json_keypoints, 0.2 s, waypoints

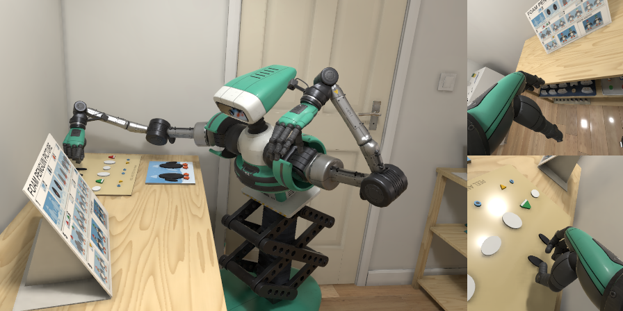R 627 -498 36, 0 0 -100, 50 86 0, 10, tips 18 29 107, 17 65 108, 6 43 74, -10 40 66, -21 39 59. L 339 331 273, 1 0 -100, -100 1 -1, 96, tips 15 12 123, 21 -106 124, 4 -106 125, -13 -107 122, -28 -104 102. Base. Camera 1089 1017 561, -61 -74 -29, -78 62 7
{"right": {"points": [627.4, -498.0, 155.9, 619.3, -511.1, 35.9, 634.5, -485.1, 35.8], "thumb": [17.5, 28.9, 106.6], "index": [17.5, 65.0, 108.0], "middle": [6.1, 43.1, 73.8], "ring": [-10.0, 40.2, 65.7], "little": [-21.4, 39.2, 59.3]}, "left": {"points": [337.3, 330.7, 392.7, 280.6, 331.0, 272.1, 396.5, 330.2, 273.3], "thumb": [15.1, 12.0, 123.1], "index": [21.1, -105.7, 124.2], "middle": [4.0, -106.2, 125.3], "ring": [-12.5, -106.9, 121.5], "little": [-28.1, -104.4, 102.2]}, "base": [0.0, 0.0, 0.000]}

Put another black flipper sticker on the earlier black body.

{"right": {"points": [627.5, -497.9, 152.8, 619.3, -511.2, 32.8, 634.7, -484.9, 32.7], "thumb": [17.5, 29.3, 107.1], "index": [17.3, 64.6, 107.9], "middle": [6.0, 43.4, 73.7], "ring": [-10.2, 40.3, 65.7], "little": [-21.2, 39.5, 59.3]}, "left": {"points": [337.4, 330.6, 392.6, 280.6, 330.8, 272.1, 396.6, 330.1, 273.2]}}
